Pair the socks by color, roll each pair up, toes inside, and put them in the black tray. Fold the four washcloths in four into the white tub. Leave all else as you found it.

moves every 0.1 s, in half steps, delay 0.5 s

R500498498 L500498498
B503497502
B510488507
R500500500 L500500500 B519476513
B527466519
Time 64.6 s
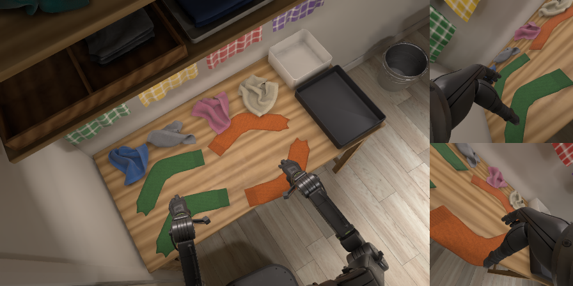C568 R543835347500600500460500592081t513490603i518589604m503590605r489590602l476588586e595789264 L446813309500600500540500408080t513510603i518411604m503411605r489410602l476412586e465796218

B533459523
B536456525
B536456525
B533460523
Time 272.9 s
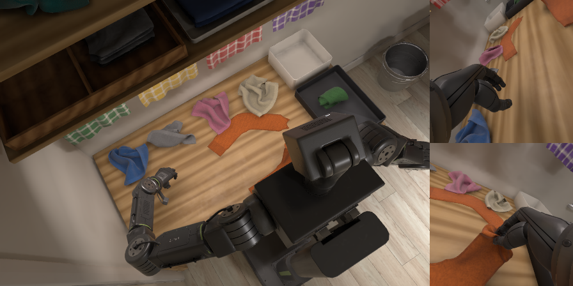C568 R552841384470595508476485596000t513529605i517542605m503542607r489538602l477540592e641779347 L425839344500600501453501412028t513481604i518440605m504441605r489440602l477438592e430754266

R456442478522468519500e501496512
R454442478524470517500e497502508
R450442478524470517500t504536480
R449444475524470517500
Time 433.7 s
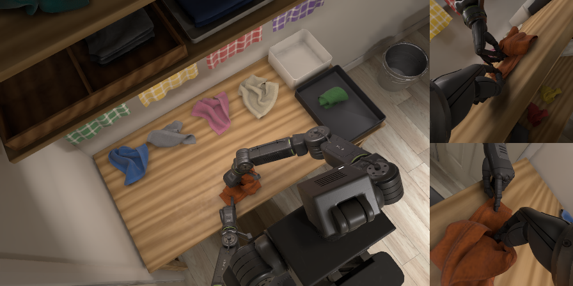C568 R492866348517598512422521442000t510545599i517535603m502540605r490538602l477572592e569789364 L485873320496593536511536407000t528435579i524408602m505466554r492468549l481468546e478799222

hold
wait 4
R517500508
R530500516
R541498523
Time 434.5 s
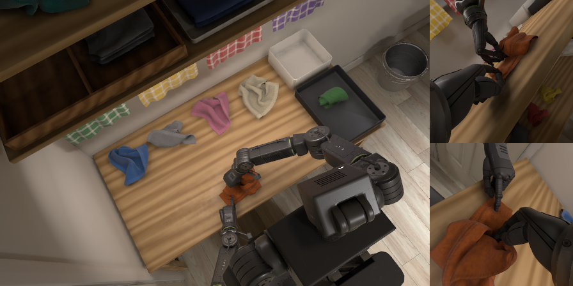C568 R492866348517598512422521442000t511546600i517535603m502540605r490538602l477570592e569789364 L485873320496593536511536407000t528435579i524408602m505466554r492468549l481468546e477799222

R545498526 L504500500
R545498526 Li499500500
R545500526
R545500528
R545500528
R543500526
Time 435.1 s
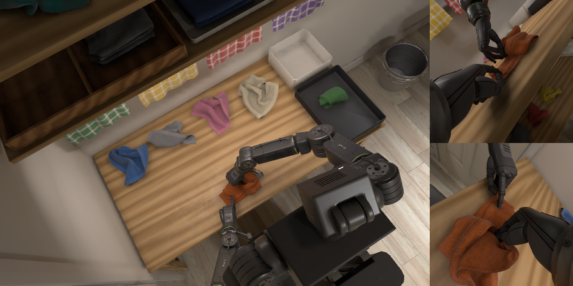C568 R495866350517598513422521442000t511546600i517535603m502540605r490538602l477570592e573789366 L485873320496593536511536407000t528435579i524408602m505466554r492468549l481468546e477799222

R543500526e534488516 Li501500501
R539500523500496500500
R537500523500492500500
R539500527500488500500 Li500500499
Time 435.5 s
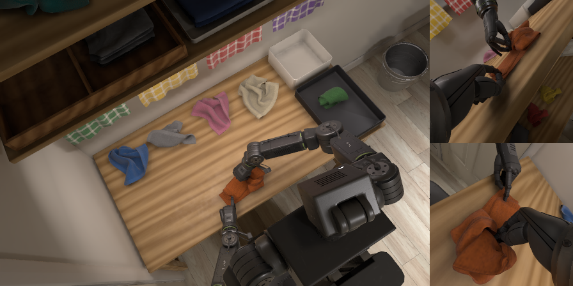C568 R503866356517598513422521442000t511546600i517535603m502540605r490538602l477570592e580788369 L485873320496593536511536407000t528435579i523408602m505466554r492468549l481468546e478799222

R544500534500486500500 Li500499499
R547500540500484500500 Li500501500
R549500542500484500500
R547500544500484500500
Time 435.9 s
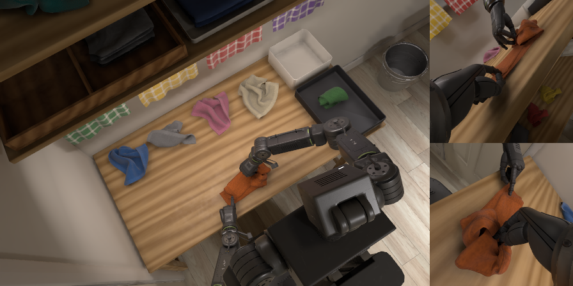C568 R510866360516598513422521441000t510546600i517535603m502540605r490538602l477570592e587786372 L485873320496593536511536407000t528435579i524407602m505466554r492468549l481468546e478799222

R545500546500484500500
R542500548500482500500
R542498550500482500500
R542498550500482500500
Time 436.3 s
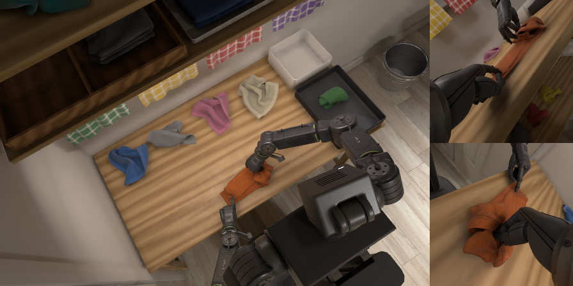C568 R517866366515598514427521435000t511546600i517535603m502540605r490538602l477570592e592785374 L485873320496593536511536407000t528435579i525406601m505466554r492468549l481468546e478799222

R540500549500484500500 Li499501500
R540500549500484498500
R538500551500484498500 Li499501500
R534500549500484500500 Li500501500
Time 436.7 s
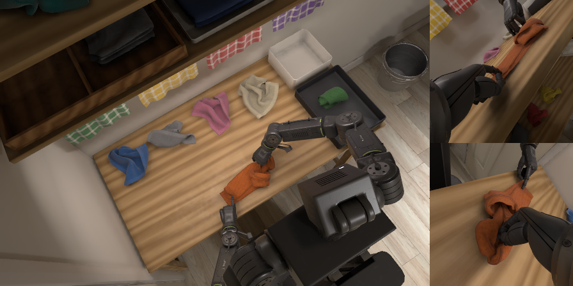C568 R525866375514598515434520428000t511546600i517535603m502540605r490538602l477570592e596783375 L485873320496593536511536407000t528435579i524407602m505466554r492468549l481468546e478799222

R531500542500486500500
R526498535500488500500
R519498527
R510498515
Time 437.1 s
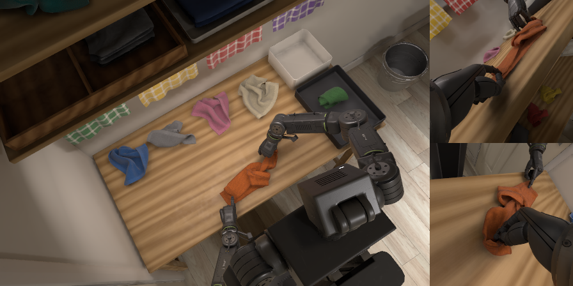C568 R532866384512598516442520421000t510546600i517535603m502540605r490538602l477570592e598782376 L485873320496593536511536407000t528435579i524408602m505466554r492468549l481468546e478799222

R505500505502498500500 Li500501501
hold
hold
hold
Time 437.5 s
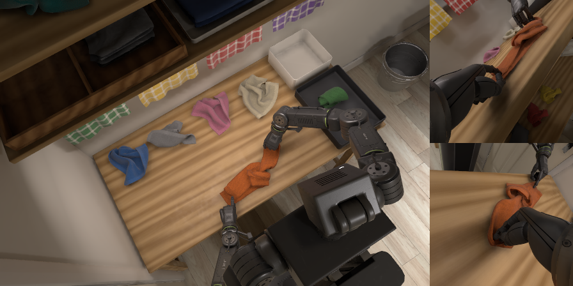C568 R537866392510598517449520416000t510546600i517535603m502540605r490538602l477570592e598781377 L485873320496593536511536407000t528435579i524408602m505466554r492468549l481468546e478799222

hold
hold
hold
Li501501500
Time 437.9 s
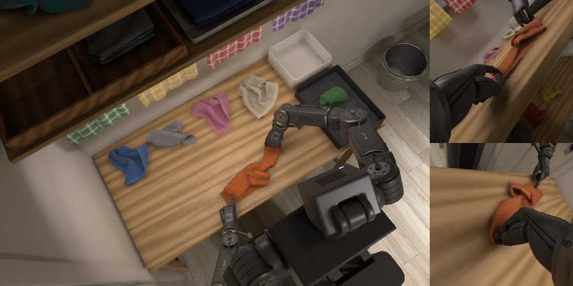C568 R538866394510598518450520416000t510546600i517535603m502540605r490538602l477570592e598781377 L485873320496593536511536407000t528435579i524408602m505466554r492468549l481468546e478799222

hold
hold
hold
hold
Li499500500
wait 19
Li500500501
hold
hold
Li500501500
hold
hold
hold
Li500501500
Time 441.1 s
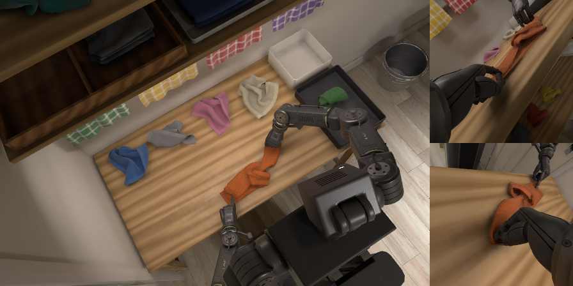C568 R538866394510598518450521416000t511546600i517535603m502540605r490538602l477570592e598781377 L485873320496593536511536407000t528435579i524407602m505466554r492468549l481468546e478799222

hold
hold
Li500501500
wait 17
Li500500501
hold
hold
hold
Li500501500
hold
Li500500499
hold
